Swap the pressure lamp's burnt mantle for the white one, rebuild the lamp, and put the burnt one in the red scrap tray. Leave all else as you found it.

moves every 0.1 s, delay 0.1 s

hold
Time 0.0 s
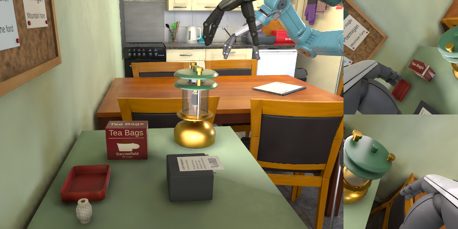C519 R566536524500600500404500527096t515488623i524605624m506606625e642527550 L539515434500600500596500473096t515512623i524395624m506394625e553483356

hold
Li501500500
Li502500500m501500500
Lm502500500
Li502500500
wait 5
Ri501500500
Ri502500500m501500500
Rm502500500
Rm502500500
hold
Ri501500500
hold
hold
B502497500
B508489501
B517478503
B525467504
B531458504
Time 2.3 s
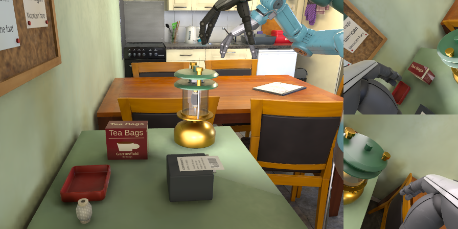C519 R563536530500600500404500526096t515488623i524605624m506606625e640527555 L536515440500600500596500474096t515512623i524395624m506394625e552483361

B534453505
B536451505
B536452505
B534455505
B530461505
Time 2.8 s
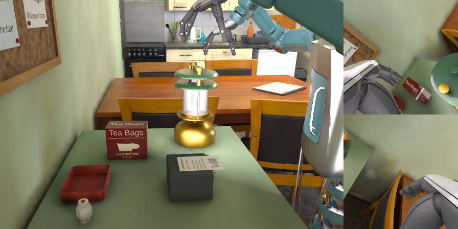C519 R549536559500600500403500525096t515488623i524605624m506606625e626527584 L523515469500600500597500475096t515512623i524395624m506394625e541483388

B523469503
B515479502
B507490501
hold
hold
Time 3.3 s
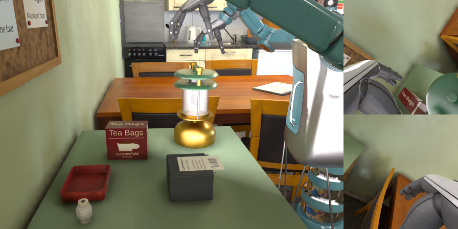C519 R542536572500600500403500524096t515488623i524605624m506606625e617527601 L517515482500600500597500476096t515512623i524395624m506394625e535483404

hold
hold
hold
hold
R495497486500492500500t500501500i500497501m500499500 L503505501500509500500t500499500i500503501m500501500
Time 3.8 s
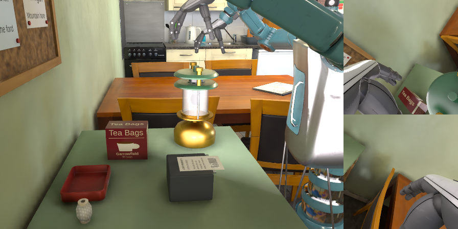C519 R542536572500600500403500524096t515488623i524605624m506606625e617527601 L518515481500600500597500476096t515512623i524395624m506394625e535483404

R489494472500482500500t500506501i500490501m500493500 L506511503500519500500t500494501i500510501m500507500
R482492458500474500500t500511501i500485501m500488500 L508517503500528500500t500489501i500515501m500512500
R479490450500469500500t500515501i500488500m500488500 L510519504500532500500t500485501i500512500m500512500
R478489446500467500500t500513500i500490500m500488500 L509517504501529500500t500487500i500510499m500512500
R478489446500466500500t500512500i500489500m500488500 L507512504501521500500t500488500i500511500m500512500
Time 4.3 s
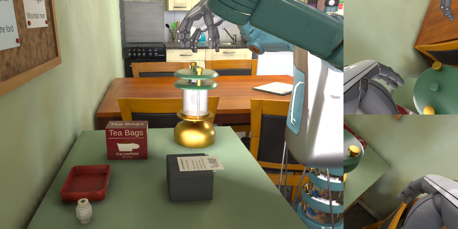C519 R535532553500600500401500483077t515501624i524590625m506594625e603529596 L521522483500600500579500439076t515499624i524410625m506406625e532491398

R478489446500466500500t500513500i500488500m500488500 L504507502500511500500t500487500i500512500m500512500
R479489446500466500500t500513500i500489500m500488500 L502502501500504499500t500487500i500512500m500512500
R479489446499466500500t500511500i500495500m500488500 L500500500t500489500i500505500m500511500
R479490448499468501500t500503500i500495500m500495500 Lt500497500i500505500m500505500
R483492458500474501500t500502500m500496500 Lt500498500m500504500
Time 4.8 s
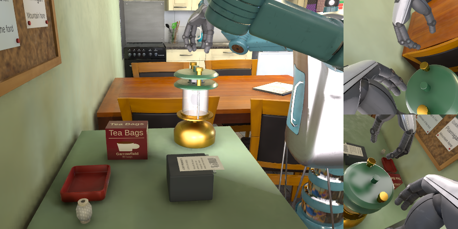C519 R524527524501600500430501429043t515518624i524576626m506576625e578527581 L523525484500600500569500428043t515482624i524424625m506424625e531495396

R488494470500481501500t500502500 Lt500498500
R494497484500490500500t501516497i499492498m500491498 Lt501483497i499508499m500509498
Rt500502500i500498500m500499500 Lt500498500i500501500m500501500
R500500500t500498500i500501500 Li500499500
hold
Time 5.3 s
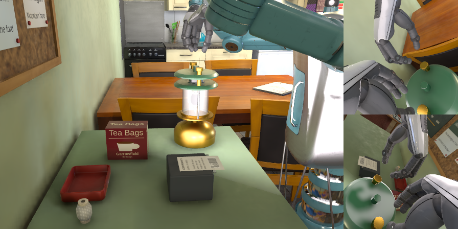C519 R519524513500600501448501414030t516526624i523570625m506571625e569524570 L523525484500600500569500428029t516474624i523430625m506429625e531495396

R500500500499502500500 L500500500500502500500
R500503500499510500500 L500503500500510500500t500502500i500499500
R501506500500520500500 L500506500500520500500e498512491
R502509499500532500500 L500510500500531500500e497519490
R502511499500539500500 L499512500500539500500e496524492
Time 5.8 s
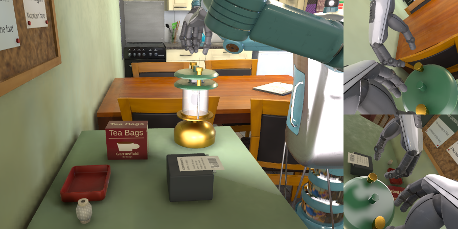C519 R520526513500600500432500427038t515520624i524573625m506573625e570525571 L523526484500600500553500415038t515480624i524427625m506427625e531498394

R502512499500543501500 L499513500500543500500e495525500
R502512498499544501500e501488502 L499513500500543500500e495524507
R502513498499544500500e499477501 L500514500500544500500e494522514
R502514499499543500500e497468497 L500515500500544501500
R501516499500543500500e495463492 L499517500500543501500
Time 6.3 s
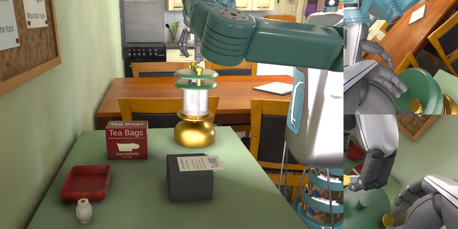C519 R521533512500600500400500496038t515520624i524573625m506573625e571521573 L523533484500600500479500402038t515480624i524427625m506427625e528510395

R500516499500541500500e493460485 L499516501500541500500
R499513500499533500500e494468485 L500514501500533500500
R499509500499524500500e496475487 L500510500500523500500
R500504500500513500500e498485492 L500504500500512501500
L500501500
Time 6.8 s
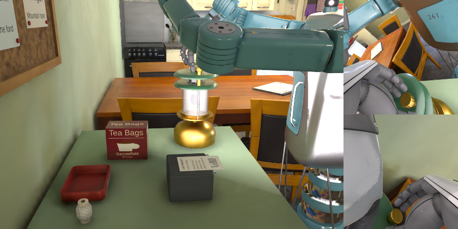C519 R521540512500600499415500552038t515520624i524573625m506573625e568504567 L523540484501600500428501430038t515480624i524427625m506427625e526516408

hold
hold
R500500500500499500500t500502500i500498500m500497500 L501500499t500497500i500502500m500503500
R500501501t500508500i500492500m500492500e503495503 L502499498499499500500t500491500i500508500m500508500
R500501501500499500500t500511500i500488500m500488500e504492503 L502499498t500488500i500512500m500512500
R499500500500498500500t500511500m500493500e503492501 L501499499500499500500t500497500i500503500m500502500
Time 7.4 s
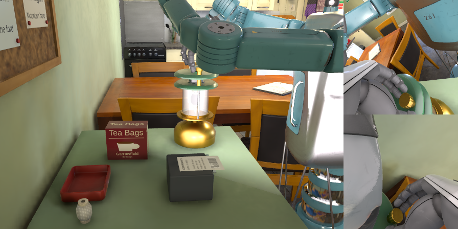C519 R521540512500600500415500553033t515522624i524571625m506570625e569501567 L523540484500600500428499431033t515477624i524429625m506429625e526516408

Rt500503500m500495500e503492501 L500500500500498500500t500494499i500503499m500503499
Rt500499500i500498499m500499499 Lt501488496i499505498m500505497
R500500500500499500500t501506498i499495498m500495498e503492501 L500500500500499500500t502479493i499510497m500511496
R501500500500496500500t501515495i499492497m500492496e506492504 L500500500501497500500
R501499500500486500500t502520493i498490497m500490496e509498511 L501499500500487500500i499509497
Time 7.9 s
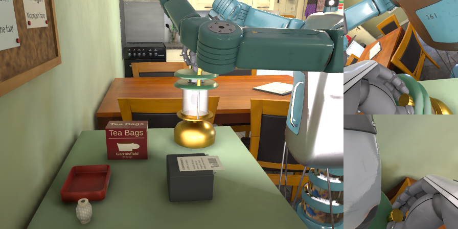C519 R520540512500600500414500551020t515529624i524563625m506563625e570497567 L523540483500600499429499429017t516469623i524436625m506437624e526516407

R501499500499473499500 L501499499500474500500t501486496i499508498m500506498
R501499500499458499500t501518494i498489497 L501499500500459500500t501489497i499506499m500505499
R501499500500447500500 L501499500500448500500t502488496m500506498
R501499500500444501500 L501500500500445500500t503485495i498507498m499507497
R501500500499445500500 L501500500501445500500t503483495i498508498m499508497
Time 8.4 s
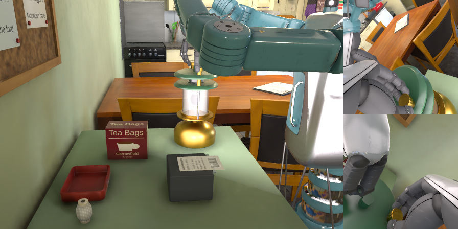C519 R521540513501600500400501496017t516531624i524563625m506562625e578502579 L523540483500600499478499403017t514469624i524437625m507437625e528515395

R500500500499447500500 L501500500501446500500t503482494i498508497
R500499500499447500500 L501500500501447500500t503481494i498509497m500509497
R500499501500446500500 L501500500500446500500e500473520
R500500501500443500500 L500500501500443500500
R500500500500441500500 L500500501500441500500
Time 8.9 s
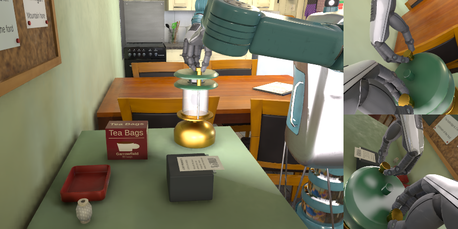C519 R520540513500600500447500415017t515531624i524563625m506562625e580512583 L524540483500600499568499427016t515468624i523437625m506437625e529504394

R500500500500440500500e468500463 L500500501500440500500e505471551
R500499500500439501500 L501500501500439500500e517453553
R499499500500438501500 L500500501499438500500e527446552
R500499500500446501500e475483450 L500500501499445501500e531456547
R500499500501468500500 L500499500500468501500
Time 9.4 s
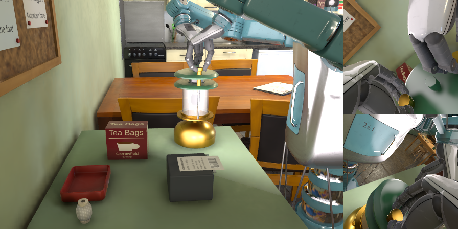C519 R520540513500600499551499414017t515531624i524562625m506562625e564513562 L524540484501600500596499527016t515469624i523437625m506438625e535484419

hold
L500500500500498500500
Lt503482494m500508497
L500500500500500500500t503486496i499507499m500506498
R500499501500501501500t502512497i499493498m500494498 Lt502491498i500504499m500504499
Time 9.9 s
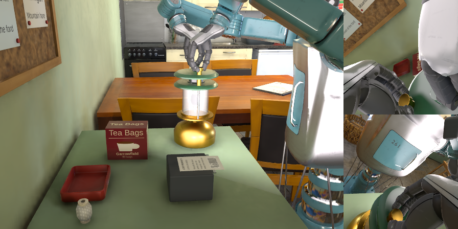C519 R520540513501600499573499432017t515531624i524562625m506562625e561510554 L524540484500600499585501553016t515469624i523437625m506438625e539479427

R500499501500502501500t500503499i500498499m500499499e503495505 L500499500501503500500t500498500i500501500m500501500
R500498501501507501500t500499500i500501500m500501500e505492509 L499500500501508500500t499500500i500499500m500499500
R500499500501518501500t500499500i500502500m500501500 L500500500501518500500t500501500i499499500
R500499500500531501500t500498500i499502500m500501500e516498531 L500500500500530500500t500501499i500498499m500498499e496498475
R500500501500546500500t500498500i500502500m500502500 L500500500500545499500t500501499i500497499m500497499
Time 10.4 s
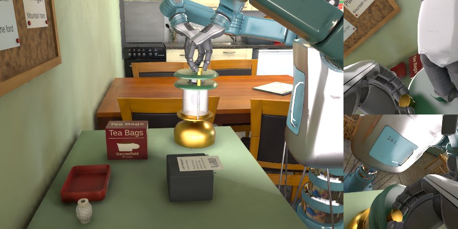C519 R520540513499600501564501423020t515529624i524564626m506564625e563508558 L524540484500600501591500542020t515471624i524436625m506436625e539479423

R501500501499557500500t500497500i500502500m500502500 L500500500500556500500
R501501500499561500500t500499500i500502500m500502499 L500500499500561500500t499501500i500499500e491518442
R500500500499560501500i500501500m500501499 L500500499500560500500m500499501
R501500500498557501500 L500500499501557500500i500500501m500499501
R501499499498554501500i500501500m500501500 L499500499501553500500t500501501
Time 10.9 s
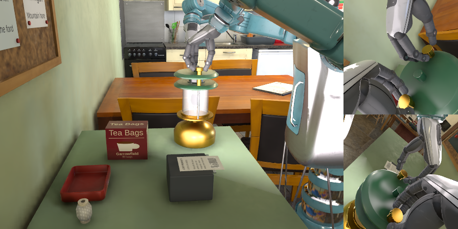C519 R520540513500600502473502404026t514527624i524567626m506567625e578506580 L524540484500600499586499449024t515473624i524433625m506433624e535485398

R501500499498551501500 L499500499501551499500e496527477
R500500499499549501500t501499501 L499500500501549499500
R500500500499550500500e499474489 L499500500501550500500i500499500e488543504
R500500499499553500500 L498500500500553500500e484554519
R499500499499556500500 L498501499500555500500m500499500
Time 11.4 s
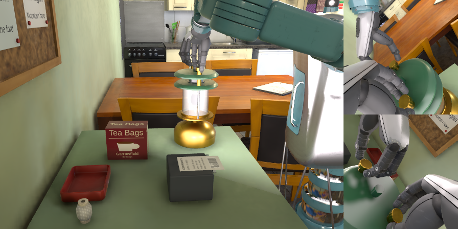C519 R521540513500600501407500464027t515526625i524568626m506568625e584495582 L524539483500600500510500401026t515474625i524433625m506433625e531502388

R499500499499559500500 L499501500500558500500
R500499500500555501500e476480459 L500500501500555500500
R500499500501534501500 L501500501500535500500
R500500500501513500500
R501500499 L501500500499502501500
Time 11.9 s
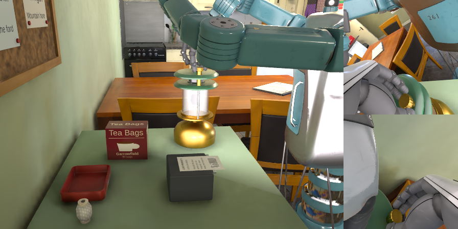C519 R520539513499600500414499551027t515526625i524568626m506568625e575485566 L523540483501600501428501430027t515474625i524432625m506432625e526514406

hold
Rt500505500i500496500m500498501 Lt501495500i500503500m500503500
R500501500499499499500t500507500i500494500m500496501 Lt501494500i500505500m500505500
R501501500499498499500i500494499m500495500 L500501501499499501500t500494500i500505500
Rt500501500i500497500m500494500 L500501501499498501500t500499500i500505500m500502500
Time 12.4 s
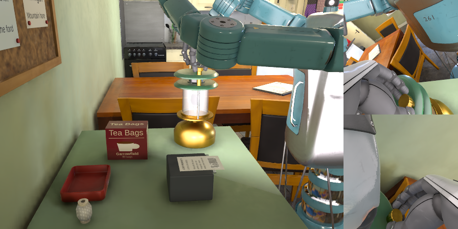C519 R521540512499600500415499553022t515529625i524565626m506566626e574485565 L523540483500600500427500432022t515471625i524434625m506434625e526514407

R500501500500498499500t500506498i499497499m500498499 L500501500500498500500t500495498i500502499m500502499
Rt500511496i499494498m500495497 L500501500500498500500t501488496i499504498m500504498
R501500499500496500500t501517494i498491497m499493496 L500500500500496500500t502482494i499506497m500506497
R501500500500485500500t501514496i499492498m499494498 L500500500500486500500t501485496i499505499
R500500500499472500500t501511497i499494498m500495498 L500500500500473500500t501486496
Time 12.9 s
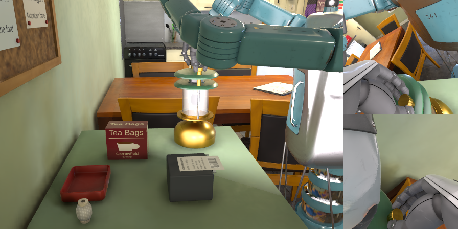C519 R521540512500600500413500549018t515531624i524564625m506564625e575485566 L523540483499600500430499429018t515469624i524436625m506436625e526514406

R500500500499458500500e520515533 L501500500500458500500i499506499
R500500501499448500500t500510497 L501500500500447500500t502485496i499507498m499507498
R500500500500445500500t500511497i499494498 L501500500501445500500t503484495
R500500500500447500500t501513496i499493498m500494498 L500500500501448500500e508475482
R500500500500449500500t501514496i498492498m500493498 L500500500501450500500
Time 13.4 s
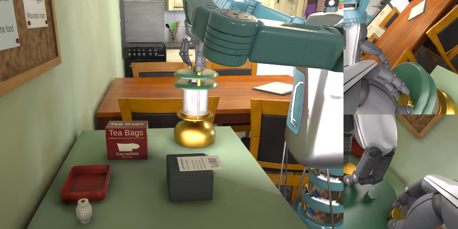C519 R521540512501600500403501476018t515532624i524564625m506564625e583494581 L524540483499600499498499400017t514469624i524437625m506436625e529509391

R500500500499450501500t501515495 L501500501501450500500
R499500500499450500500 L500500501501449500500
R500500500500447500500 L500500501501447500500
R500500500500444500500 L500500501500445500500
R499500500500442500500 L500500501500442500500e503476550
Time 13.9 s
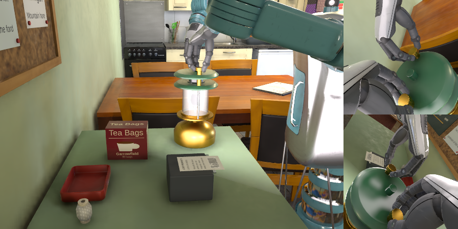C519 R521540513501600500461500408017t515531624i524563625m506564625e580506582 L524540483500600500579500438017t514468624i524437625m506436625e531497396

R499500499500440500500 L500500501500440500500e510471556
R500500499501438500500 L500500501500438500500e519464557
R500500499501440500500 L499500501499440500500e525465554
R500499499501460500500 L500500500499460501500
R501499499501483500500
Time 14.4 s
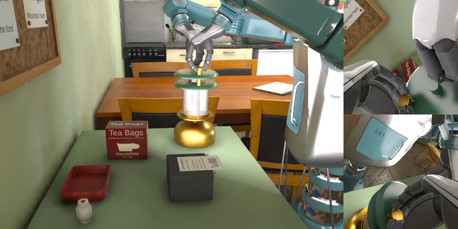C519 R520540513500600499554499416017t516531624i524563625m506563625e563509559 L524540484500600500596500529017t514468624i524437625m506436625e537481423

L500500499500497500500
L500500500500499499500
hold
hold
R500499499503502500500t499513496i499494498m500496498 L500499499500502500500t504488496i498506498m500505498
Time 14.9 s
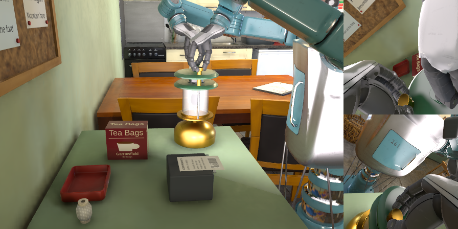C519 R520540513500600498573498432017t516531624i524563625m506563625e561509555 L524540484499600499585501552017t514468624i524437625m506436625e539480426

R500499499504506500500t500505499i500498499m500498499 L500499499501506499500t501495499i499502499m500502499
R501499499503516500500t500499500i500501500m500501500 L500499499501515499500t500501500i500499500m500499500e499496486
R501499500502528501500t500499500m500501500 L500499499500527500500
R501500501501543501500t500499500i499502500m500502500e522501541 L500500500500542500500t499501500i500498500m500498500
R501500501501555501500t500499500i500502500m500502500 L500500500500554499500t499501500i500498500m500497500
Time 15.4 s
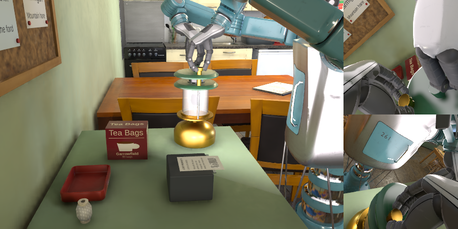C519 R520539512500600501556501417021t516529625i524564625m507564625e564509561 L524540484500600500595500532020t515471625i524435625m506435625e538479421

R501500501500560501500t501498500i500503500m500503500 L500500499500560500500t499502500i500497500m500497500e491516443
R501500500500561501500 L500500498501561500500t499503500i500499500
R501500500499558501500t500498500e533479528 L500500499501557500500t500502499m500500499
R501500500499554502500 L499500499501553500500t500502500m500501500
R501500501500551502500t499499500 L499500500501551499500t501501500m501500500
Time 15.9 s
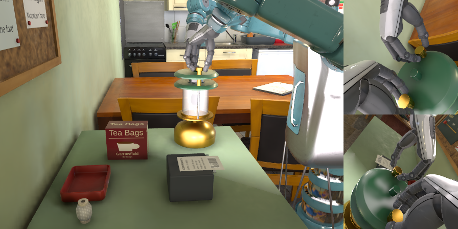C519 R521540512501600502457502410026t517527625i524568625m507568625e580504581 L524540483500600499576500435026t514473624i524433625m506432625e534488394

R501500500500549501500e509473498 L499500500500550499500i500499500
R500500499500550501500 L498500500500550500500e491533499
R500500499500552501500t499500500 L499500500501552500500e486546515
R499500499500555501500 L499501500500555499500
R499499500500558502500 L499501500500558500500
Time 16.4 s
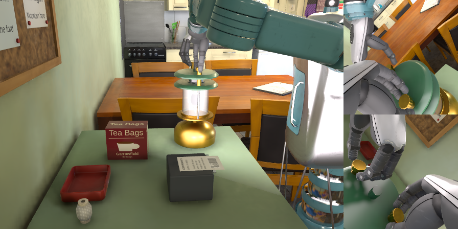C519 R521540512501600502402501480027t516526625i524568625m507568625e583491579 L524539483500600500494500400027t515474624i524432625m507432625e530506390

R500499500500558502500e476478456 L500500501500558500500
R500499500500539501500 L501500501500539500500
R500500500501516500500 L500500501500516500500
R501500500501504500500 L500500500
hold
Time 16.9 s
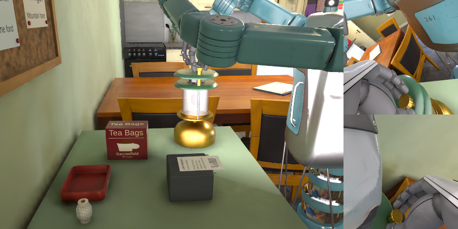C519 R521539512500600501415499553027t515526625i524568625m507568625e575482564 L523540484501600501427501432027t515474624i524432625m507432625e526513407

hold
hold
hold
R499501501499499499500t500506500i500495500m500495500 Lt501495500i500504500m500504500
R499501501498498499500 L500500500499499501500
R499501501498498500500i500495500m500495500 L500500500499498501500t500495500i500504500m500504500
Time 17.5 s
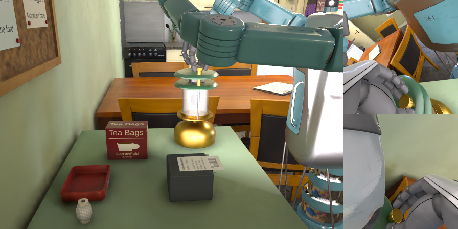C519 R521539512500600502415499553025t515527625i524567625m507567625e575482564 L523540483500600500427500432026t515473624i524433625m507433625e526513407

R500500500499498500500t500502499i500499499m500499499 Lt500498500i500505500m500505500
R500500500t501509497i499497498m500497498 L500500499500498500500t500498499i499501500m500501500
R500500500500497500500t501514495i499494498m499494497 L500500500500496500500t501491497i499503499m500503498
R500500500500487500500t501516495i499493498 L500500499500487500500t502485495i499505498m499506497
R500500500500474500500 L500500500500475500500t502484496i499506498m499507497
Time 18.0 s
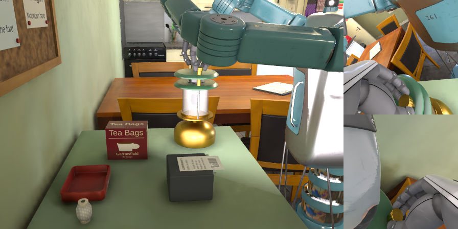C519 R521540512501600500413501550019t516530624i524564625m506564625e575483565 L523540483499600499430499429019t515470624i524436625m507436625e527512406

R500500501499459500500t501514496i499493498m500494498e519515532 L500500500500459500500i499507498e505492467
R500500501499448500500 L500500500500448500500t502486496m500507497
R500500501499446500500 L501500500501446500500
R500500501499448500500 L501500500501449500500
R500500501500450500500 L501500500501451500500e507475491
